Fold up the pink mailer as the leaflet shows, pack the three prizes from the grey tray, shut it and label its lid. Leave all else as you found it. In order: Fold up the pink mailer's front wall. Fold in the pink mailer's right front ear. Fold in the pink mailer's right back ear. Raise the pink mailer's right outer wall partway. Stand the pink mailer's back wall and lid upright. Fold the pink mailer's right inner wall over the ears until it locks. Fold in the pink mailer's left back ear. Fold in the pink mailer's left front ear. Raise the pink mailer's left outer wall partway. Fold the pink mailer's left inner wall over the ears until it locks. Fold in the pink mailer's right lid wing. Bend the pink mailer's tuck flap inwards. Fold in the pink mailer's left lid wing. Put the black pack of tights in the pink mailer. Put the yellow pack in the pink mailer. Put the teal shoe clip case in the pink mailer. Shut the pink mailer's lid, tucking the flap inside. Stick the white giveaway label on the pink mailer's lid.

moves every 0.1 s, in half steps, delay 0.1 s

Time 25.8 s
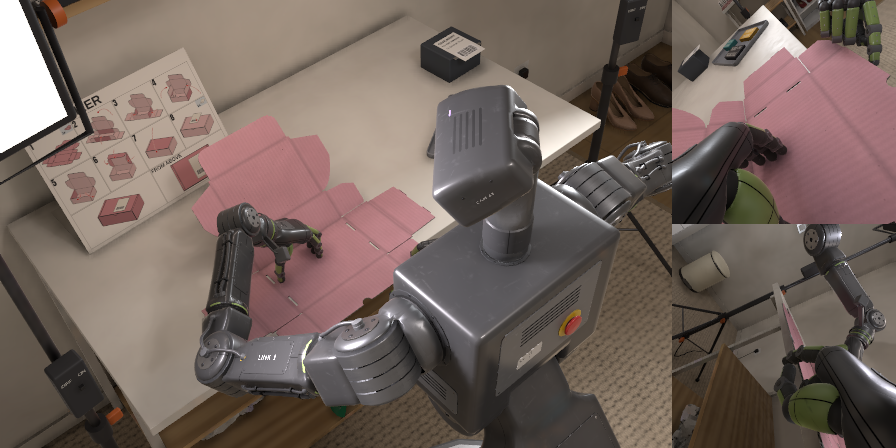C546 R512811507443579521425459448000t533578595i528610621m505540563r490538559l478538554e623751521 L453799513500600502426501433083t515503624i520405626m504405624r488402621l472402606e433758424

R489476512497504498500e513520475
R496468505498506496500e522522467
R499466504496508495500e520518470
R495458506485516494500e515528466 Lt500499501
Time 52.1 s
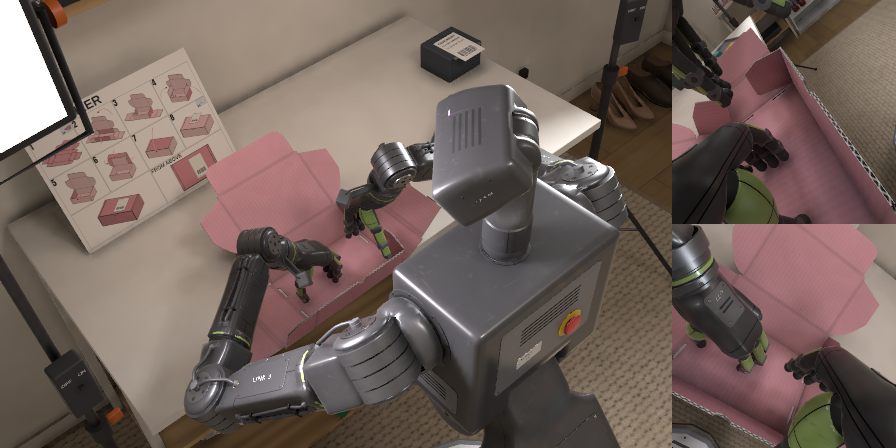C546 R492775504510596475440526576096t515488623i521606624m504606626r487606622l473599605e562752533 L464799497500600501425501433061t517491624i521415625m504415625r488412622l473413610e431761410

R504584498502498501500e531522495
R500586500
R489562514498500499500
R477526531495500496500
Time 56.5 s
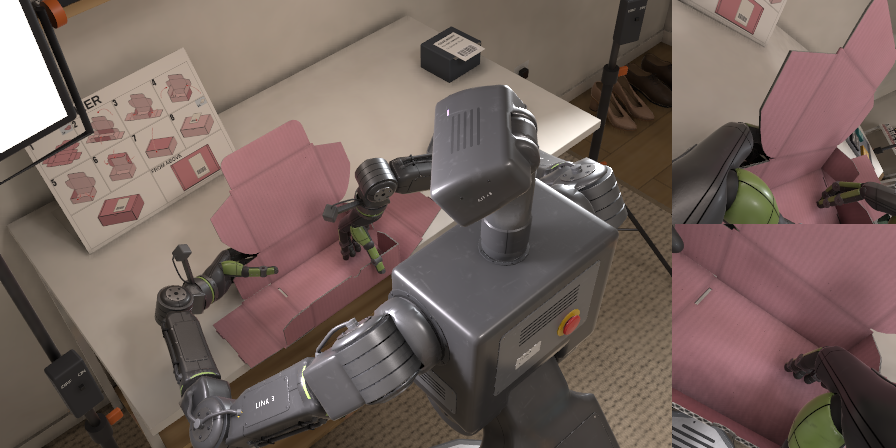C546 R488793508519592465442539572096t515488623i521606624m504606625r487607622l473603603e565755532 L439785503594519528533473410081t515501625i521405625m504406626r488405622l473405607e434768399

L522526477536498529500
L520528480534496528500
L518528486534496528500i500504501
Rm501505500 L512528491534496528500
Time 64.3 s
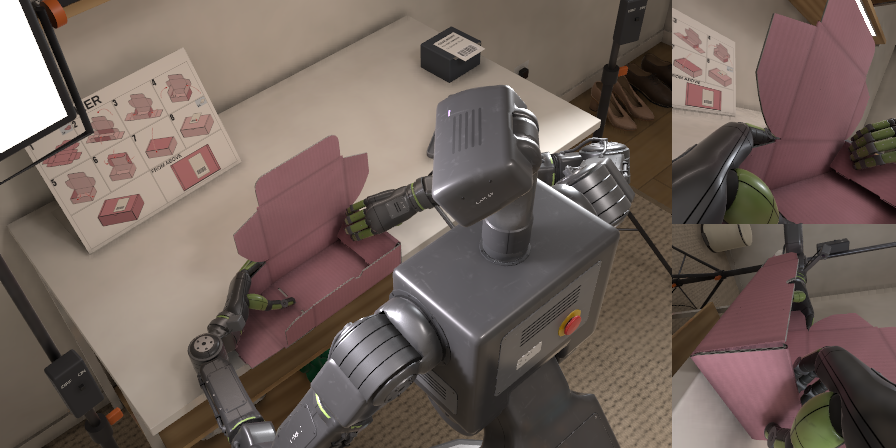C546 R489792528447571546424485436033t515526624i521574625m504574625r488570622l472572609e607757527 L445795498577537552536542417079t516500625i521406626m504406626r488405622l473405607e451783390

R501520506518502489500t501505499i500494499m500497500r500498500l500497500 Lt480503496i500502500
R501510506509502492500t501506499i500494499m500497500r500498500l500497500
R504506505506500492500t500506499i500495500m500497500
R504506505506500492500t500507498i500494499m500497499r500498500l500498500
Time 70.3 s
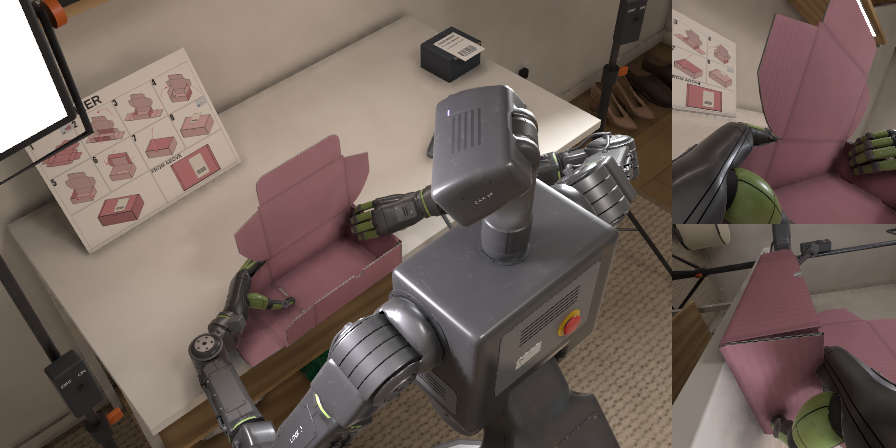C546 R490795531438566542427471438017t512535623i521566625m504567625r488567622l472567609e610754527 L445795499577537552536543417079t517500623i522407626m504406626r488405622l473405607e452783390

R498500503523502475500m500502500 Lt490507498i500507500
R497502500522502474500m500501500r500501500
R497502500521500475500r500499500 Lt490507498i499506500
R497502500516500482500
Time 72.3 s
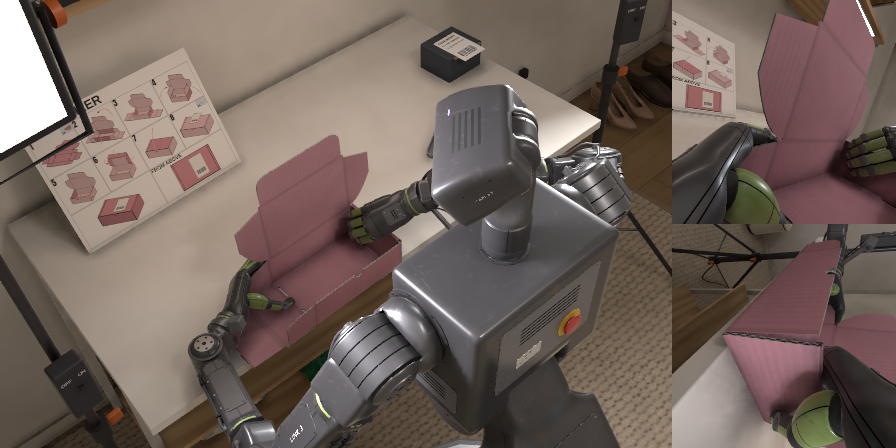C546 R490795532454568557423502436011t515540623i520567624m504565624r487563621l473566609e603759526 L444795499577537552535544417080t517501623i521406626m504406626r488405622l473405607e452783390

R500500497484500518500t505529484r501496499 Li500500499
R498500496485500521500t505529485i500491497m500493498r501494498l500499500
R500498497483500522500i500493498r501493498
R500498497483498522500l500497500 Lt488509497
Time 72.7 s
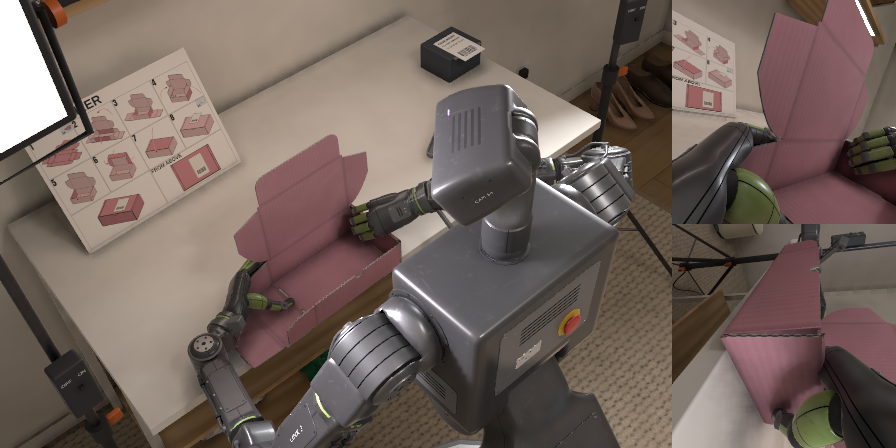C546 R490795532446568549424485437004t514541622i521560623m504562624r488564621l473567609e608758525 L444795499577537552535543417080t518502623i521406625m504406626r488405622l473405607e452783390

R500498497486498522500t506531484i499496499 Li500499500
R501498498490498517500m500495497r500491497
Rl499494499
R498498499498500509500t508531483i500497499l499494499
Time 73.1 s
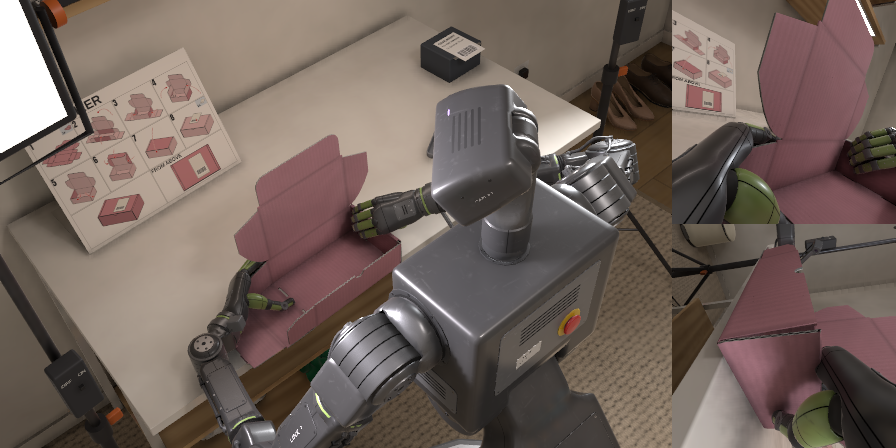C546 R491795532439567543426472439005t513541623i521559623m504562624r488566622l473571610e610755526 L444795499577537552535543417081t517502622i521406625m504406626r488405622l473405607e452783390

hold
R498498499r501489496
Rl498494499
R498506499t507525488i500501500m500496498r500493497l498495499
R500516497497500508500t507520492i500504501m500498499
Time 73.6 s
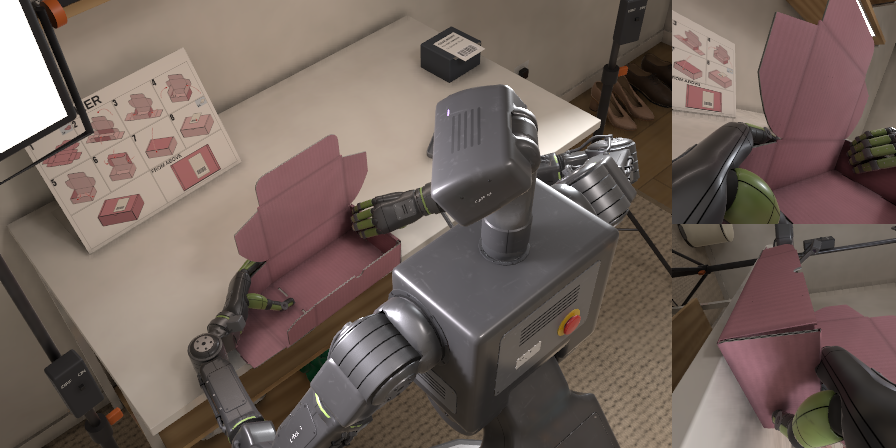C546 R490795532439566543426471439005t513541623i521559623m504563624r488566622l473571610e610755527 L444795499577537552535543417081t517502622i521405625m504406626r488405622l473405607e452783390

R500526497497500508500t507516494i500506502m500499500l498496499 Lt488509497
R500538497t507513495i500501500m501500500
R501540498t504513495m500499499r500497499l500497500 Lt488509497
R501540498t505512496i500499499
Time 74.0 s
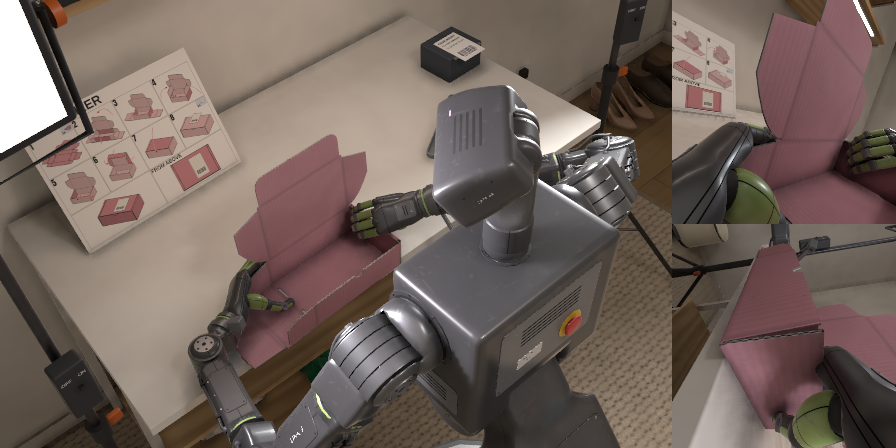C546 R490796532437566541427468440008t512540623i521563624m504563625r488566622l473572609e610754527 L445795498577537552535544417080t517501622i521405625m504406626r488405622l473405607e452783390

Rt505511497i500501500m500499500l499497500
Rt505510497r500497499l499498500
Ri500501501l499499500 Li500501501
R500534497507498500500t506516495i500498500m500498499r500496499
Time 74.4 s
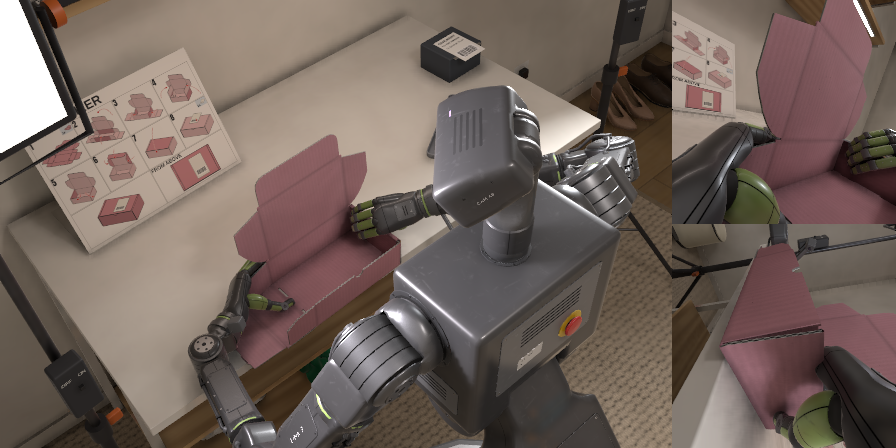C546 R490796532437566541427467440008t511540623i521563624m504563625r487567622l473573609e610754527 L445795498577537552535544417081t517501622i521405625m504406626r488405622l473405607e452783390

R498528499512496494500t506518494i500496499 Lt488509497i500501500
R497522498514496491500m500497499 L498510503491500496500
R494516498514496491500t506517493 L492504507478500486500
R493512500514496491500 L478498499474498485500
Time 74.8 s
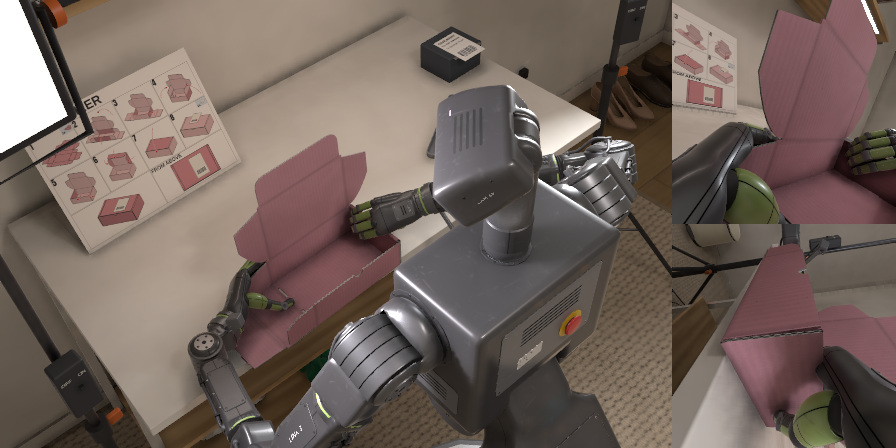C546 R490796532441568544426476438005t511542623i521561623m504564625r487567622l473573609e609756526 L444795499578537550537538415082t515503622i521406625m504406626r488405622l473405607e451783390

R493506500516496489500l500499500 L460494483473498493500
R497504500513498492500i500496499m500495498l500499500e492512494 L447490468474496501500t497502500
L441488459475496507500t504497502
R515506504t503514494i499494498l500499500 L457490463475496514500t508492504
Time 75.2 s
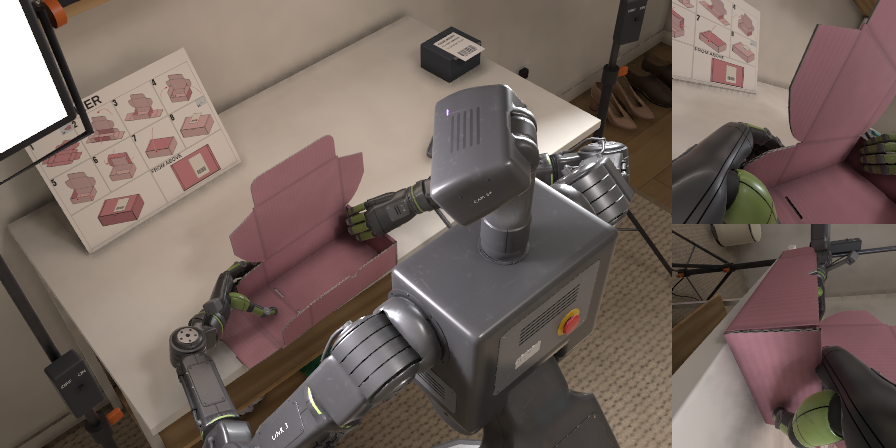C546 R489795532445569547426486434005t513543622i521562624m504564625r487566622l473572609e607757527 L435794494579543544540518410088t506509620i521406625m504406626r488405622l473405607e442776386

R532508511502502501500r500496499 L481488476473494520500t508493504
R548508516502504501500t502515494 L500488487471494523500t505495502
R558508518503506500500l500499500 L511486496471496523500
R557510520503506500500 L521492508478498516500
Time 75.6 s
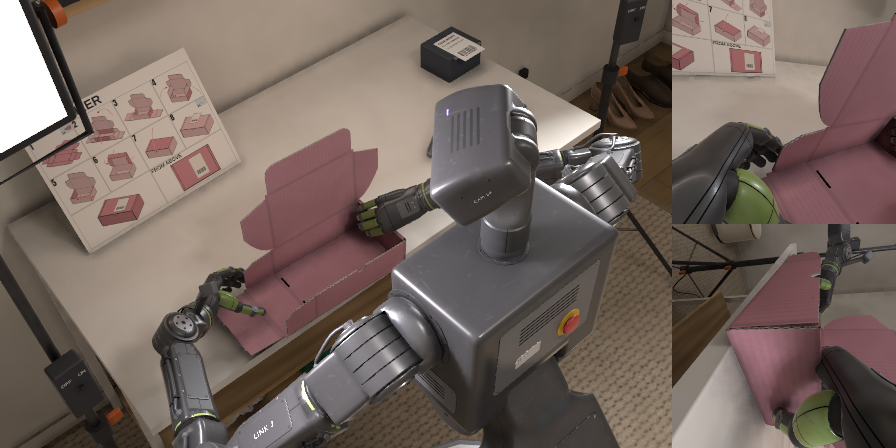C546 R496795535445568549425486436005t513543622i520563624m504564625r487565622l473571609e612754526 L431792489569562536542505410080t515502624i521406625m504406626r488405622l473405607e434765379

R551510518502504501500t501513494 L530498517490502507500e486486515
R538508513499502502500t501506497i500497499m500498499r500499500 L527500517e495498514
R521506505498502503500t500499500i500499500m500501500r500501500l500501500
R509504502498500503500t500498500i500502500m500503500r500503500l500503500
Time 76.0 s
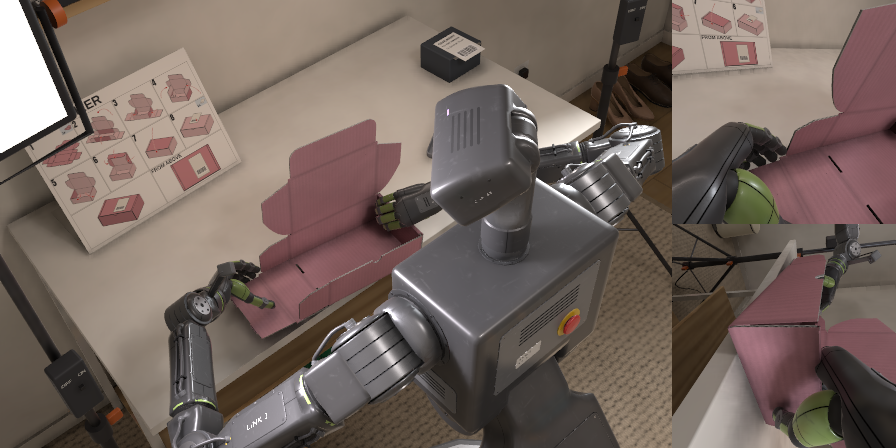C546 R505795538446568550423484438006t513543622i520563624m504564625r487564622l473570609e620747525 L436791492566569530542500409080t515501624i521406625m504406626r488405622l473405607e430760381

Ri500501500m500501500r500502500l500501500
R502488497494496488500t500499500i500503500m500502500r500502500l500503500
R503462492484492468500t500495500i500505500m500505500r500504500l500505500
R508442486474492458500t501476501i500519501m500516500r500511500l500516500
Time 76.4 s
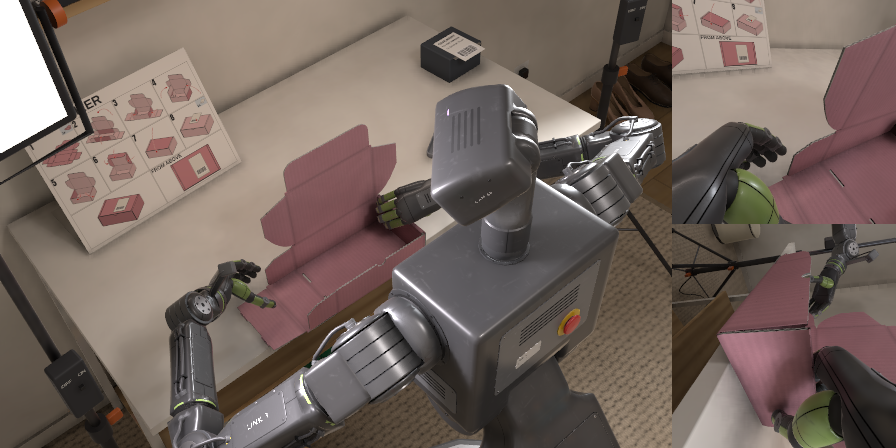C546 R506793538450573546423486438011t513540623i520565624m504566625r487568622l473573610e620744527 L436791492566568530542500409080t515501624i521406625m504406626r488405622l473405607e430760381

R511436478468496456500t501475501i500517501m500514500r500511500l500511500
R513432475465500457500t501481501i500509501r500510500l500505499
R516430475464506458500t501491500l499500499
R514448481473506470500l500499500
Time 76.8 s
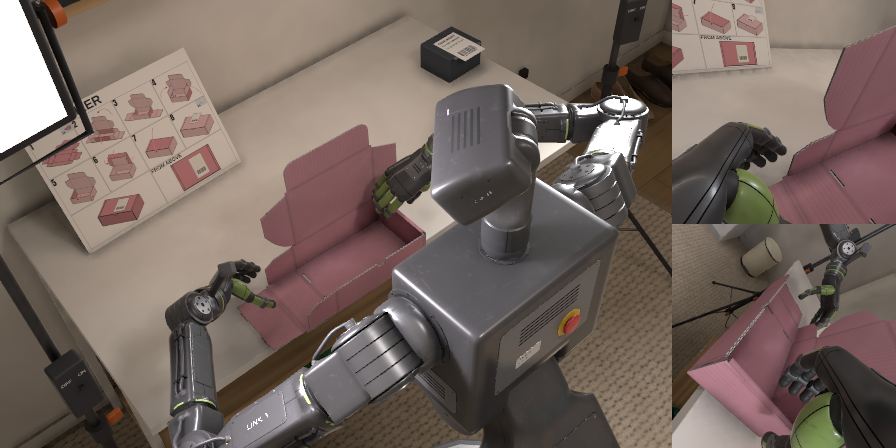C546 R509779532477594525421497438051t514515624i520582625m504581625r487580622l473585609e613737533 L436791492566568530542500409080t515501624i521406625m504406626r488405622l473405607e430760381

R507478490486504485500i501500500l500499500
hold
R500504500500500500500
hold
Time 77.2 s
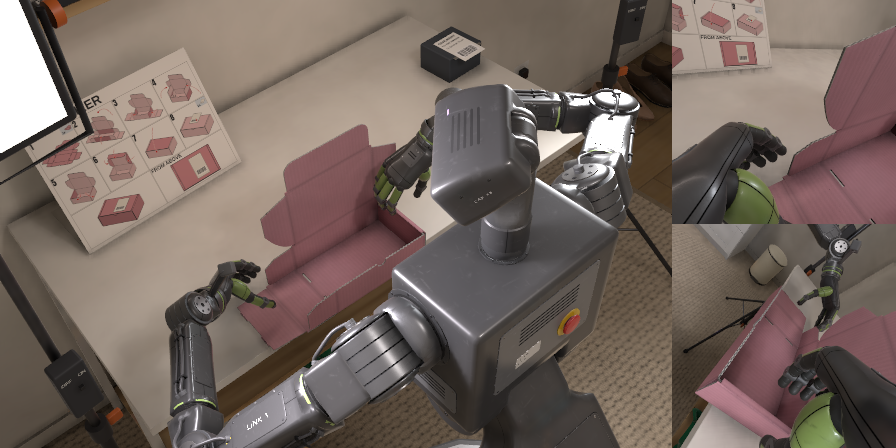C546 R511774530488598516420500441053t515513624i521581625m504581625r487582622l473584609e608734536 L436791492566568530542500409080t515501624i521406625m504406626r488405622l473405607e430760381

hold
R482502484498502499500 L496502502500502500500
R454502458495506496500 L489504504500506500500
R439512448495506496500 L486502505
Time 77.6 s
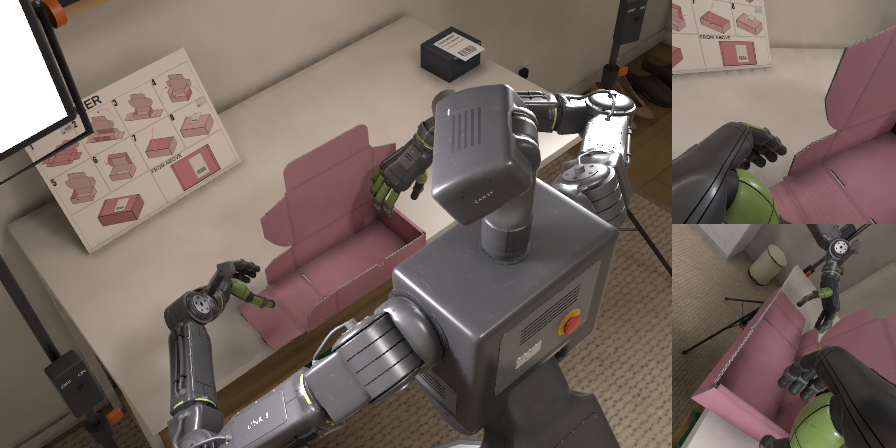C546 R508774528489598515419500441053t515513624i521581625m504581625r487582622l473584609e606735536 L436791492567568530541500409080t515501624i521406625m504406626r488405622l473405607e430760381

R441528452495506496500
R461552466
R481576486
R494588495
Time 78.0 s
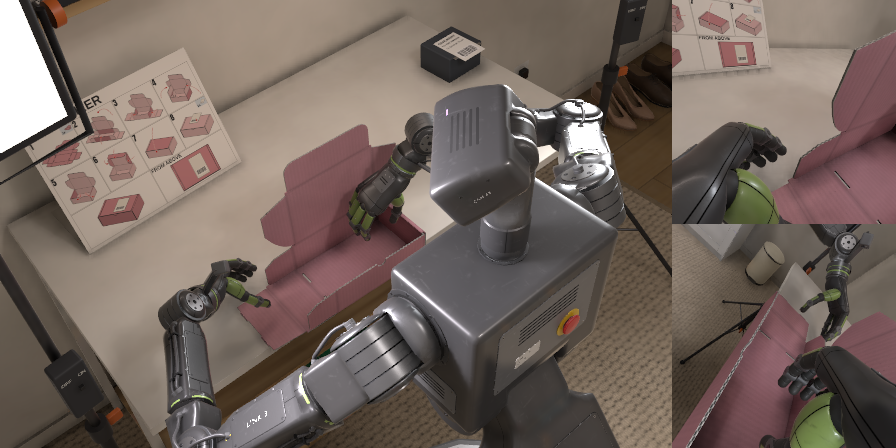C546 R497783519492599513417500444053t515513624i521581625m504581625r487582622l473584609e594741538 L434791493567568529539500408080t515501624i521406625m504406626r488405622l473405607e430761383

R496590499t500499500i500501500m500501500r500501500l500501500
R496576499t500496500i500503500m500503500r500503500l500503500 L501502498
R499552502
R502528501
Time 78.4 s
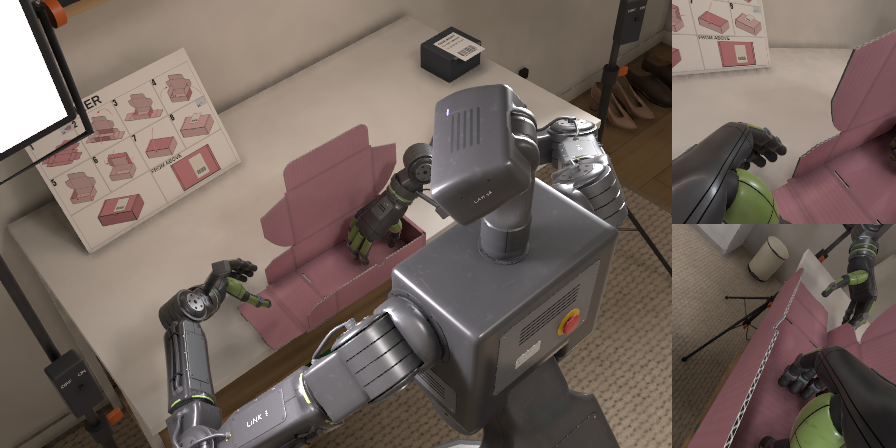C546 R496799519490599513417499444056t515511624i522580625m504583625r487584622l472586609e593749535 L434791493567568529539500408080t515501624i521406625m504406626r488405622l473405607e430761383

Ri499505501m500501501
R505528504t501498501i499506501
Ri500507501
Ri500508501
R505528504500502497500i500509501
hold
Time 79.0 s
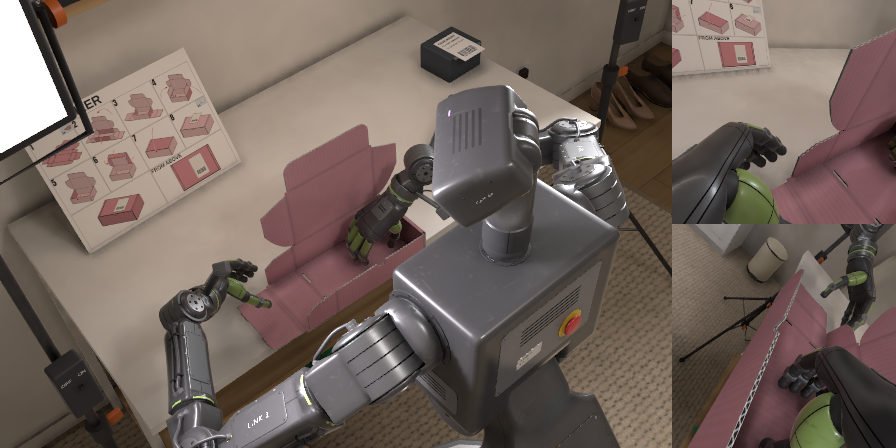C546 R496799519490599513417499444057t514511624i521580625m504585626r487585622l473587609e593749535 L434791492567568529539500408080t515501624i521406625m504406626r488405622l473405607e430761383

Rt502497501i500510500 L498504506
Ri500511500
Rt502496501i500511500
Ri500507499
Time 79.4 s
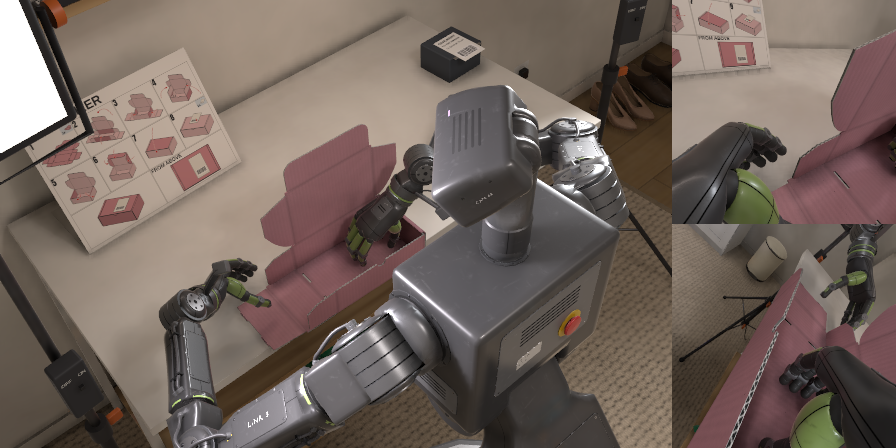C546 R495799519491599513417499445059t515510625i521586626m504585626r487585622l473587609e592749535 L434791493567568529539500408080t515501624i521406625m504406626r488405622l473405607e430761384

Rt502496500i500506499
Rt501501500i500499500m500499500 Li500499500
Rt501507499i500493500m500497499 Lt516490502i501491498m500496500r500499500
Rt501511499i500491500 Lt546465495i502478493m500486499r499491499l498496498
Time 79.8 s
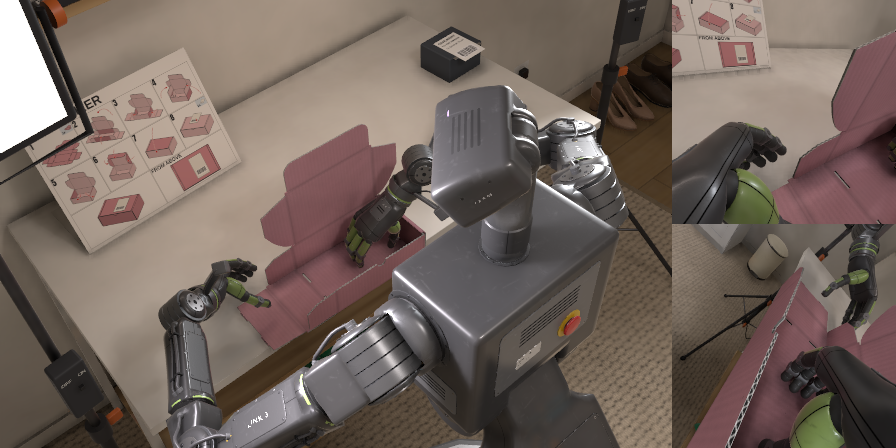C546 R495799519491599514417500445063t515509624i521591625m504584626r487585622l473587609e592749535 L434791493567568529539500408080t516501624i521405625m504406626r488405622l473405607e430761384

Lt556439478i504466484m500465494r498480496l496491496
Rt501511500i500490501 Lt536423459i505465478m500450480r496462485l491479486
Ri500490501 Lt497428456i503476481m500460478r496467484l489474479
Lt483455470i502487488m500479484r497475483l492483485
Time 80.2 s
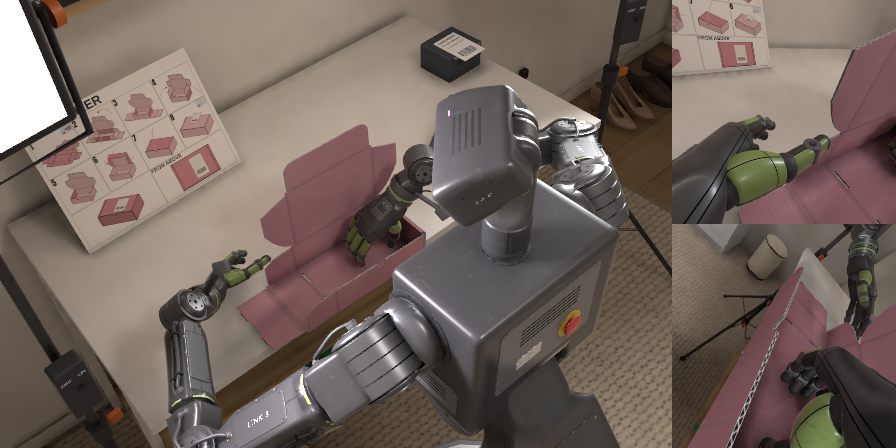C546 R496799519491599513417500445059t514511624i520589625m504582625r487585622l473587609e592749535 L434791493567568529539500408051t577429596i526366606m504360614r485374613l467392600e430761384

Lt488483489m500495495r499493494
Lt494498501i501502502m500509508r500501500
Lt495508510i502509509m500551523r501525515l499504503
Lt487514516i502522518m501597501r505577511l505542515
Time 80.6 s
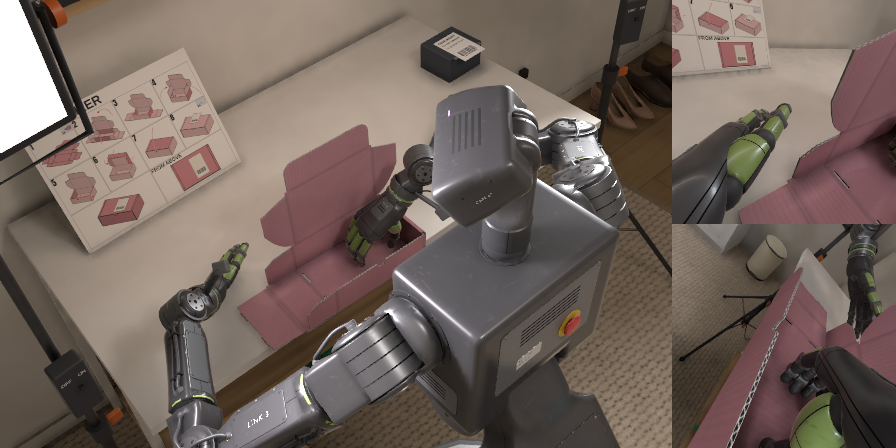C546 R496799519491599513417500445059t514511624i520589625m504582625r487585622l473587609e592749535 L434791493567568529539500408027t560400578i527360601m504356610r483363605l461382591e430761384

Lt479518515i501526518m501594457r507597471l514576493
Lt479514508i501520512m501555443r505568444l516570459
Lt485507503i500511506r503524450l517532450
Lt493503500m500501488
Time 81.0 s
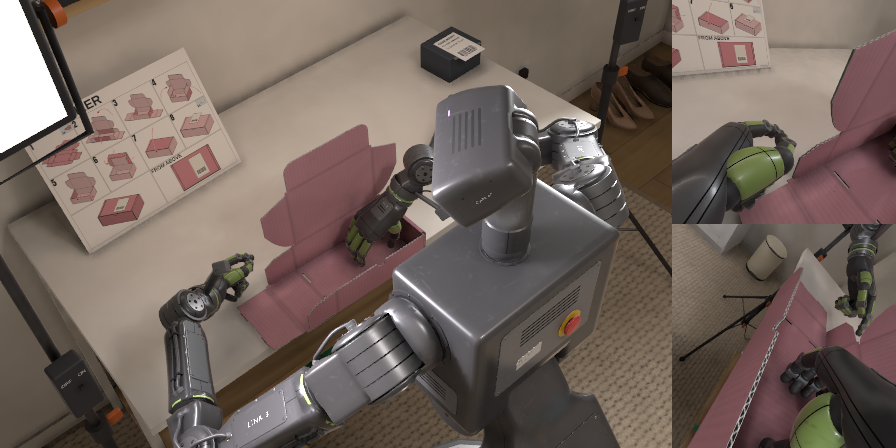C546 R496799519491599513417500445059t514511624i520589625m504582625r487585622l473587609e592749535 L434791493567568529539500408000t536419594i529387620m505460574r490463573l478462572e430761384

Lt498503501i500502501m500500493r500500494l500500493
Rt501509500 L504506501m500499495r500499495l500500497
Rt501506500i501493500m500501500 L528514499t500502500
Rt501504500i501494500 L554524495
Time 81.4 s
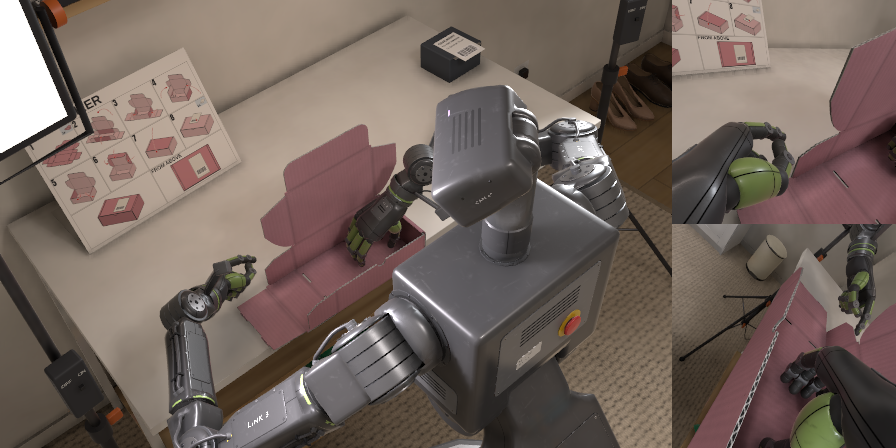C546 R495799519491599513417500445059t514511624i520589625m504582625r487585622l473587609e592749535 L435791493567568529539500408000t533422595i529390622m506460565r490462560l478463555e430761384

Rt501503500 L555520476500506500500
R506528502t501502500i500495500 L547510460500512500500
Rm500501500 L546506462500518500500
Rt501502501i500496501 L553504475500520500500i500501500
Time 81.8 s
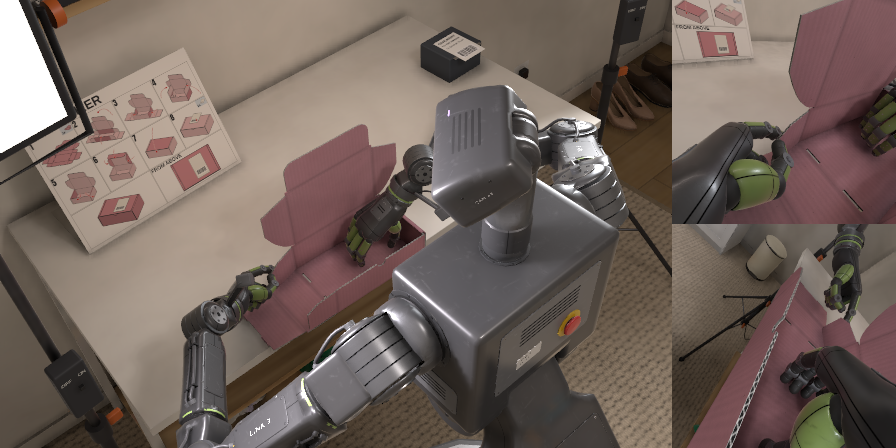C546 R495799519491599513417499445061t514509624i520588625m504583625r487585622l473587609e592749535 L447794486568569525534500406000t532422594i529388621m506459564r491462558l478463554e432762378

Rt501502501 L560504497500516500500
L565504516
Ri501497500 L563504532498490499500i500503501
Rt501505500i501496500 L558504543500474500500i500503501
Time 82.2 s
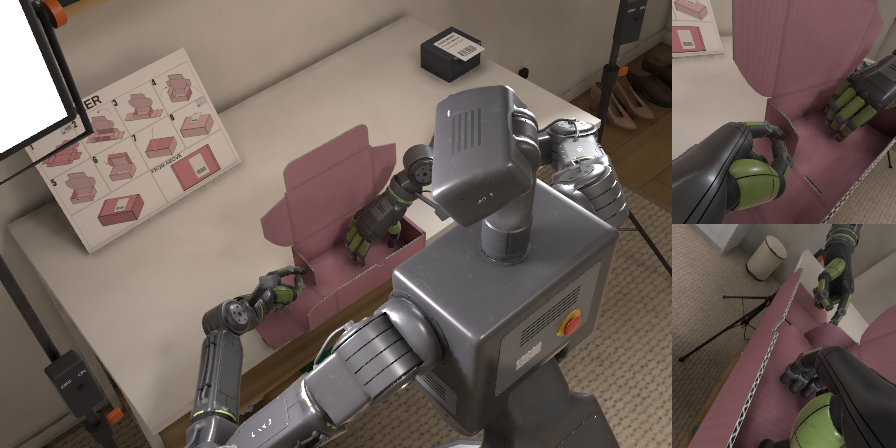C546 R495799519490599513417499445061t514509624i520587625m504583625r487585622l473587609e592749535 L460795486570569519526500404000t532422594i528389621m506459564r491462558l478463554e433763378

Rt501506500i501495500m500499500 L549502551500466500500
L539500559500464500500
Rt501504500 L519500559500470500500i501500500
Rt501503500i500495500m500501500 L502502541500482500500i501499500
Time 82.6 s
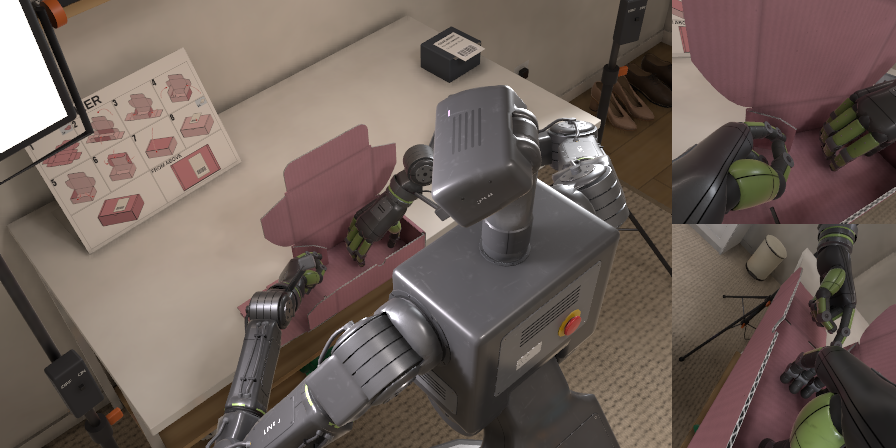C546 R495799519491599513417499445060t514510624i521588625m504583625r487585622l473587609e592749535 L470794498564568536549500413000t532422594i528392622m506459564r491462558l478463554e438771384

Rt501502500i500496500 L488504489499508502500
L475506439499532502500i501498499
Rt501501501 L454506428500542500500i500498499e453438450
Rm500500501 L438502439501540498500e472456464
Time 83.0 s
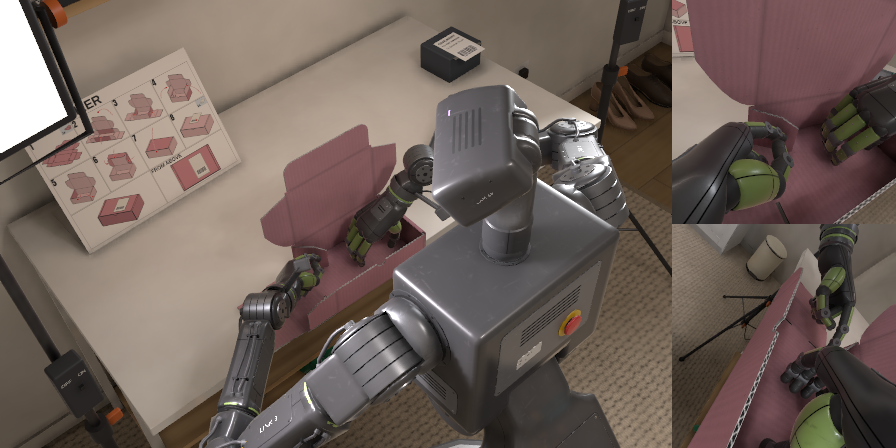C546 R495799519491599513417499445061t514510624i520588625m504584625r487585622l473587609e592749535 L466795493567569528539500408000t532422594i529391622m506459564r491462558l478463554e436769383

Rt501501501 L431500449501524498500
L426500452502508501500
L441498452506514515500
L465490449515530534500
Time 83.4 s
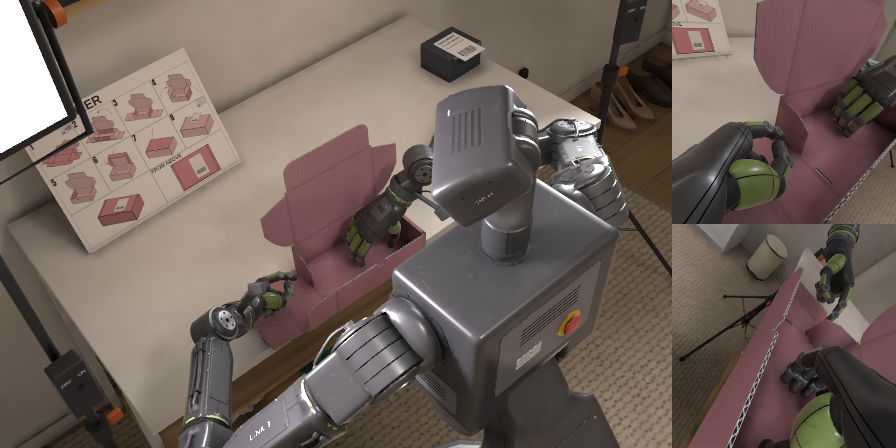C546 R495799519491599513417500445061t514509624i520588625m504584626r487585622l473587609e592749535 L452795480569570519524502403000t532422594i529390621m506459564r491462558l478463554e432761374

Ri501497501 L479484452521542543500
L480482453521544545500
L482480454521544545500
Rt501502500 L485482454521544543500
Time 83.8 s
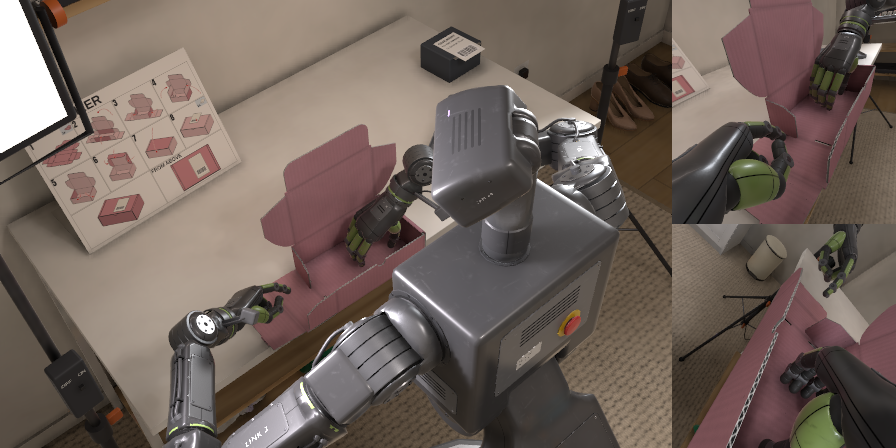C546 R495799519491599513417499445061t514509624i520587625m504584626r487585622l473587609e592749535 L446791469548587513491519402000t532422594i529390621m506459564r491462558l478463554e430754367

Rt501503500i501496500 L498492456525546536500
L512506457531548528500
L525518459535548523500
Rt501502501 L537528467535548521500
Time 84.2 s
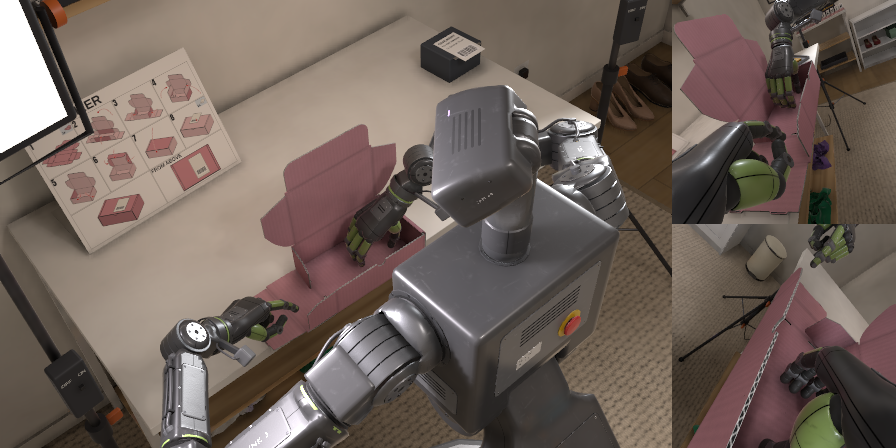C546 R495799519490599513417499445061t514510624i521588625m504584626r487585622l473587609e592749535 L446790459529594519453532418000t532422594i529390621m506459564r491462558l478463554e431749360

Ri500497501 L546546499525534513500
L548564536511514506500
Rt501501500 L518550553502504501500
Rt501503500i501496500 L477518555
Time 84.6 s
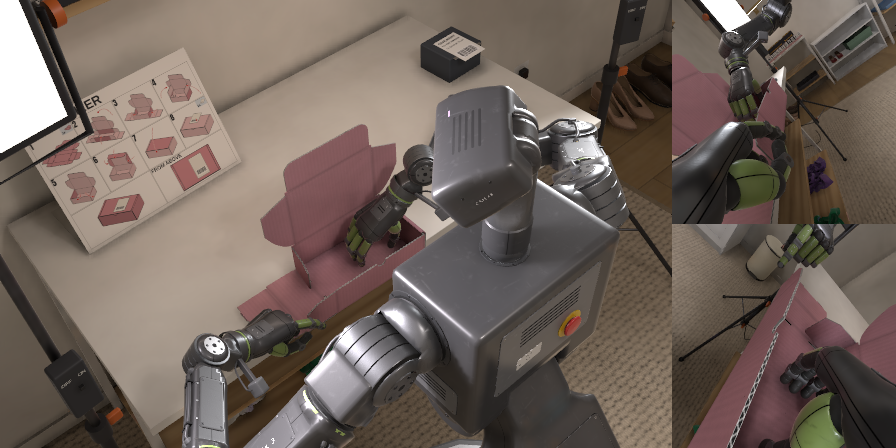C546 R495799519490599513417499445061t514510624i520588626m504584626r487585622l473587609e592749535 L455800461526592527435538434000t532422594i529390621m506459564r491462558l478463554e436757361

Rt501505500i501495500m500499500 L463500557
L472498561
Rt501504500 L490498567
Rt501503500i501496500m500500499 L509498569i498500500
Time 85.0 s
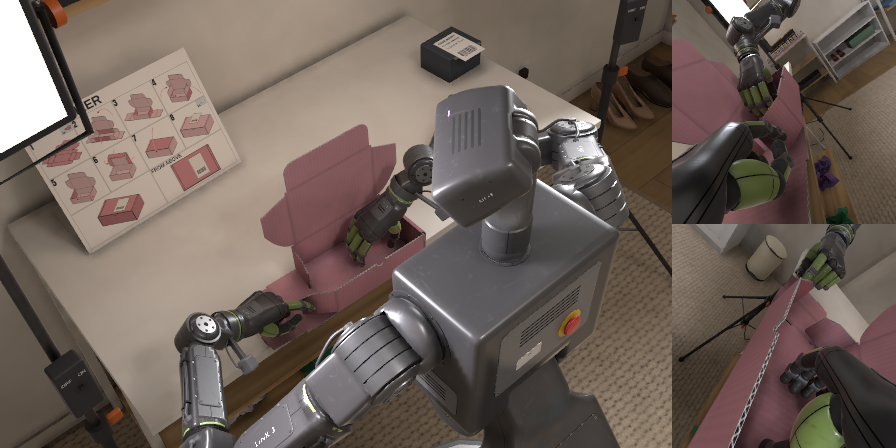C546 R495799519490599513417499445061t514510624i520588625m504583626r487585622l473587609e592749535 L448800474527593527434538435000t532422594i530390621m506459564r491462558l478463554e435764374

Rt501502500 L524500565500506500500e497512565
Rm500501500 L534502558500518500500i498499500
L536504549500532500500
Rt501501501i500497501 L535504543500544500500
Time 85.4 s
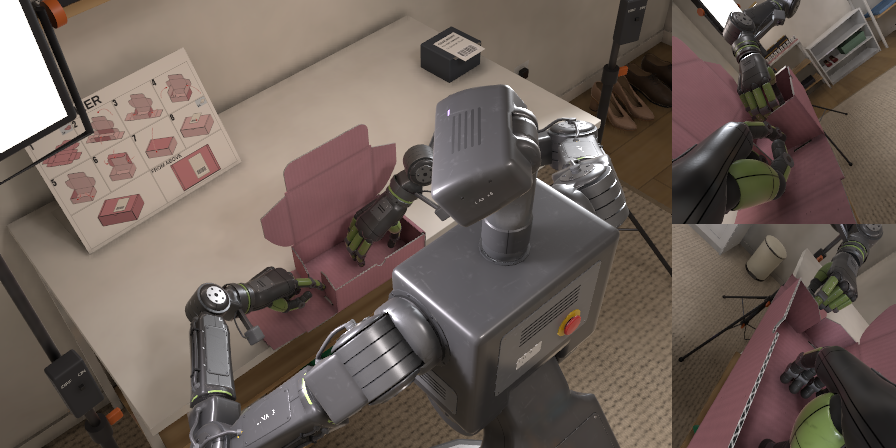C546 R495799519490599513417499445061t514509624i521588625m504583625r487585622l473587609e592749535 L454800487529593524428538441000t532422594i528391622m506459564r491462558l478463554e434767389

L537502537500552500500i500498499
L540502530500552500500
Rt501502501 L537504517500542500500
Rt501504500i501496500 L532506504500526500500i501498500
